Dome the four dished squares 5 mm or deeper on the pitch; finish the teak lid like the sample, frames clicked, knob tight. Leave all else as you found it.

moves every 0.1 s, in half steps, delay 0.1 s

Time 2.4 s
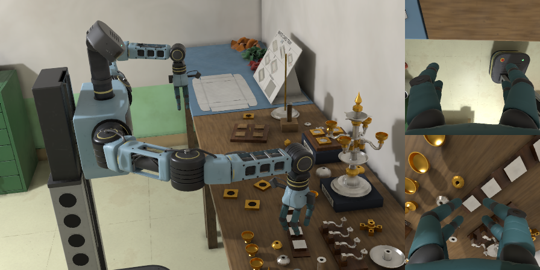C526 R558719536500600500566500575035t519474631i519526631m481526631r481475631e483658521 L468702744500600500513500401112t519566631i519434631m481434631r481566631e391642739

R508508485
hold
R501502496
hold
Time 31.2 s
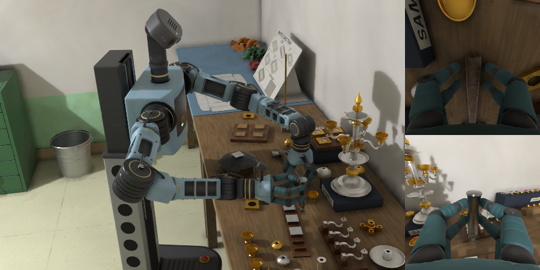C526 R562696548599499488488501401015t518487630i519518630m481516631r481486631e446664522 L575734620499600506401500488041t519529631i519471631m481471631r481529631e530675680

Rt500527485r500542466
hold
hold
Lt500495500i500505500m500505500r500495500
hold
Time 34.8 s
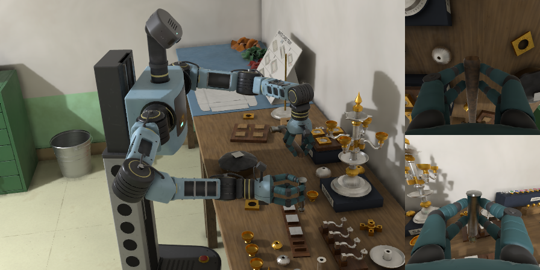C526 R562696549599500488488501401015t518487630i519518630m481516631r481486630e445664522 L576711636500600504401500488019t519517630i519482630m481482631r481517631e535668699

B458518499
B450521499
B443524499
B440526499
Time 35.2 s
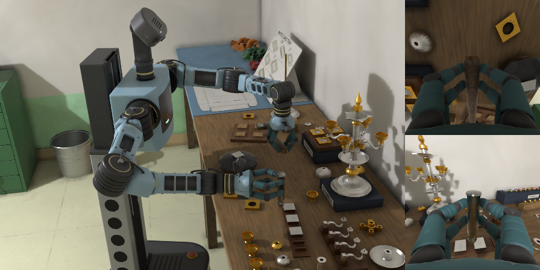C526 R545695558599499488488501401015t518486631i519517630m481516631r481485631e429664532 L560711645500600504401501489019t519517630i519482630m481482631r481517631e520668708

B439526499
B440525499
L498498502 B442524499
B447523499
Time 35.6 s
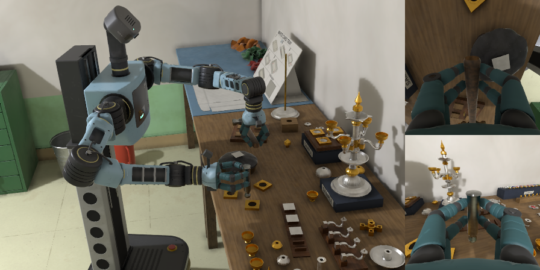C526 R521695572599499488488501401015t518486631i519517630m481516631r481485631e405664546 L536711659500600504401501489019t519517630i519482630m481482631r481517631e496668722

B454520499
B463516499
B473511500
B485506500
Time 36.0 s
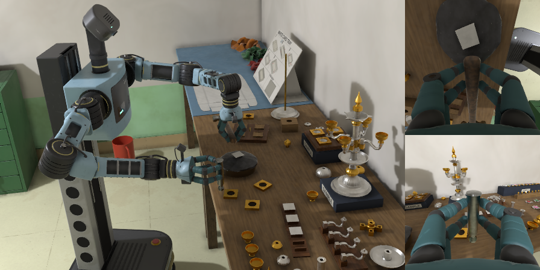C526 R502695583599499488488501401015t518486631i519517630m481516630r481485631e386664557 L517711670500600504401501489019t519517630i519482630m481482631r481517631e478668732

hold
hold
hold
hold
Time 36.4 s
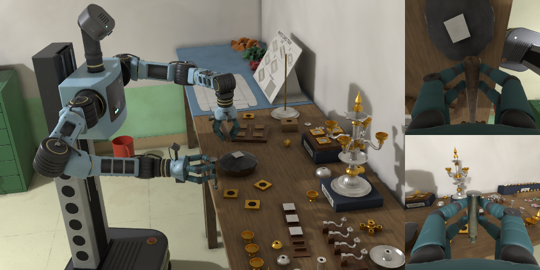C526 R498696585599499488488501401015t518486631i519517630m481516630r481485631e383664559 L513711671500600504401501489019t519517630i519482630m481482631r481517631e474668734

hold
R502494527500486500500 L493478505489514505500
R517496551500472500500 L495460505480528511500
R530496585500452500500 L495438509467546520500
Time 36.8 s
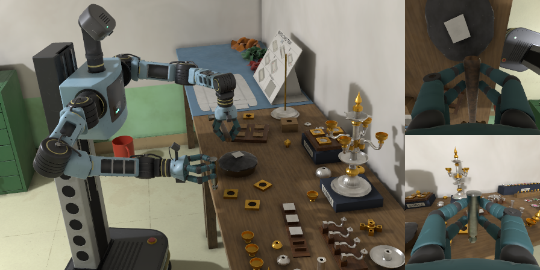C526 R499695585599499489489501401015t518486631i519517630m481516630r481485631e382664559 L513710671500600502400500491019t519517630i519482630m481483631r481517631e474668735

R537494610498438498500 L492422513460558525500
R539494625498430500500 L490412513450566525500
R540494629498426500500 L488406512445568520500
R542496629500426502500 L488404512441568516500
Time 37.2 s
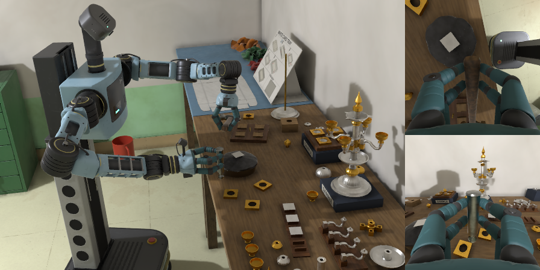C526 R505695602598498521521501402015t518486631i519517630m481516630r481485631e389663558 L512699672485597481403489522019t519517630i519482630m481482631r481517631e475667741

R544496630500426500500i500457468m500457467r500543465e615484514 L488404512438566509500
R544496630498426502500e631474529 L488402512433564503500t500469483i500547463m500547461r500454462
R544496631498426500500e641468542 L486402512430560498500
R544496631498426502500e649466562 L486400512424556491500
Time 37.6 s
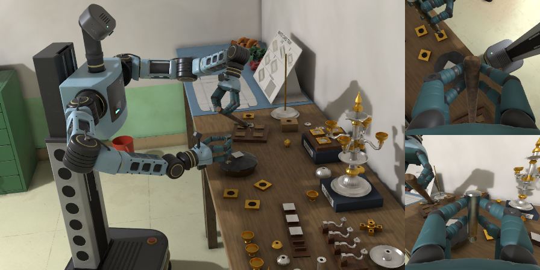C526 R512694625580498559559501420015t518486631i519517630m481516630r481485631e407661560 L510682673465583456420499560019t519517630i519482630m481482631r481517631e475666744

R543500627498428502500 L484400512423552487500
R535508608498440502500 L480404513420548481500
R525518582498454500500 L473412516417544474500
R511516550498474500500 L454432524414538468500
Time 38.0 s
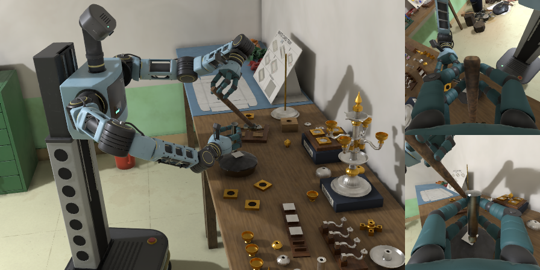C526 R519695646549499587587500451015t518486631i519517630m481516630r481485631e431657572 L508666674452560436443535575019t519517630i519482630m481483631r481517631e475667745

L435454533412534463500e479586550
L413478542411528459500
L400494548409524457500
L394508550410518453500
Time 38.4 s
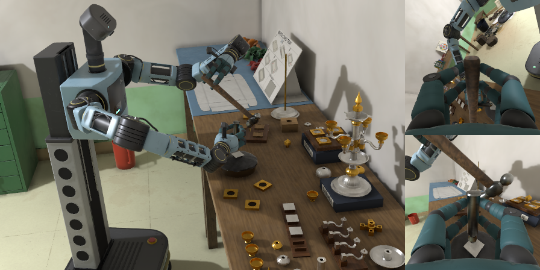C526 R521697652539500592592500461015t518486631i519517630m481516630r481485631e438657578 L499656678446533423469578555019t519517630i519482630m481483631r481517631e472680752

L398520548414514453500
L418536537433510462500
L444548524453506473500
L468540512476504484500
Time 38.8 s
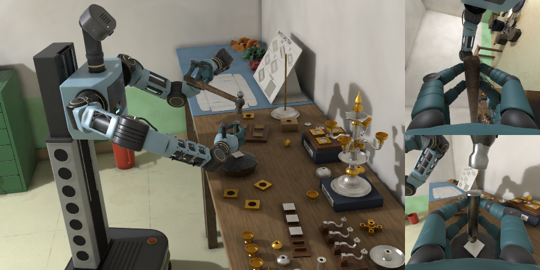C526 R521697652539500592592500461015t518486631i519517630m481516630r481485631e438657578 L483658686444507417494599512019t519517630i519482630m481483631r481518631e459701759

hold
hold
hold
hold
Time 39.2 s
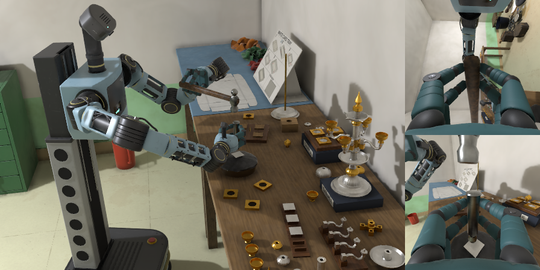C526 R521697652539500592592500461015t518486631i519517630m481516630r481485631e438657578 L479663687444502418500600503019t519517630i519482630m481484630r481518631e454707760

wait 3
R498498500
R496498499
R496498499 Lt499470484r500453461
hold
hold
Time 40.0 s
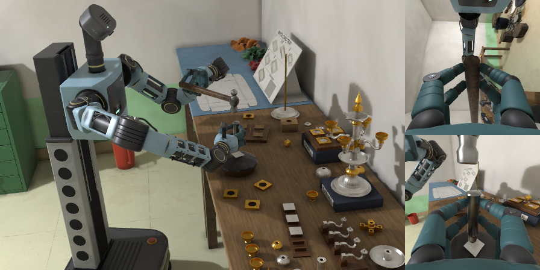C526 R521697652539500592592500461015t518486631i519517630m481516630r481485631e438658578 L479663687443502418500600503019t519517630i519482630m481484630r481518631e454707760

Le501496504
Le504484527
Le507470551
Le509456568
Le510448570
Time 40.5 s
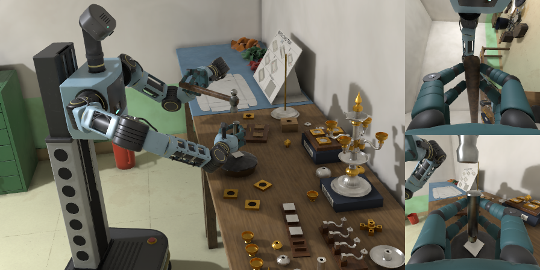C526 R521697652539500592592500461015t518486631i519517630m481516630r481485631e438657578 L479663687443502418500600503019t518517630i519482630m481484630r481518631e455705763

Le508452558
hold
hold
hold
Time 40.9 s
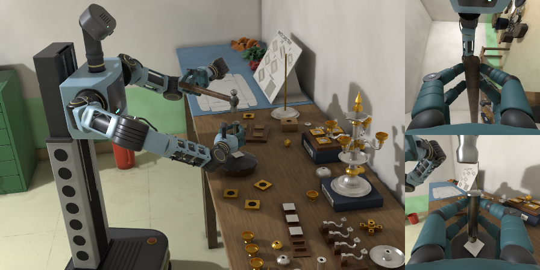C526 R521697652539500592592500461015t518486631i519517630m481516630r481485631e438657578 L479663687443502418500600503019t518517630i519482630m481484630r481518631e456697774

hold
R500506500498500498500 L496522501495500495500
R500514500497500495500 L493544503493500493500
R500520502 L493558503493500491500e479522505
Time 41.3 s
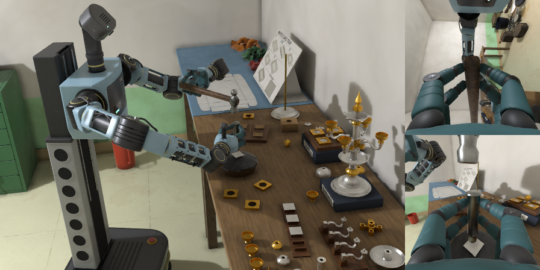C526 R521698652539500592592499461015t518486631i519517630m481516630r481485631e438658578 L479665687443502418500600502019t518517630i519482630m481484630r481518631e456697774

R500518502 L495556503493500491500e483518506
L495538503495500491500
R498504500m500457468r500543464
L496504501497500493500
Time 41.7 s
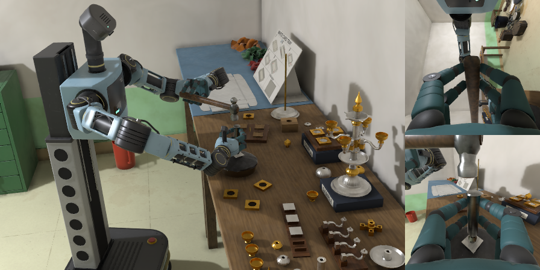C526 R521701652539500592592498461015t518486631i519517630m481516630r481485631e439660579 L479674688443501418503600500019t518517630i519482630m481484630r481518631e452701776

L496498499
hold
R498498502
hold
R496502501
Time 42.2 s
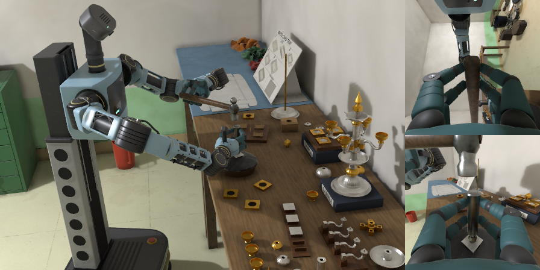C526 R521702652539500592592498461015t518486631i519517630m481516630r481485631e439660579 L478674688443502418504600500019t518517630i519482630m481484630r481518631e452701776

R496502501
R496504501
R498504500
R498506500
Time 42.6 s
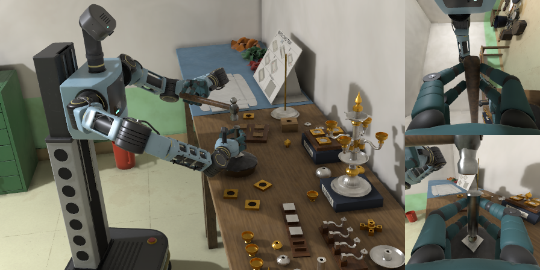C526 R521702652539500592592498461015t518486631i519517630m481516630r481485631e439660579 L478674688443502418504600500019t518517630i519482630m481484630r481518631e452701776

R498508500
hold
R498506500
Lr500452460
R498504500
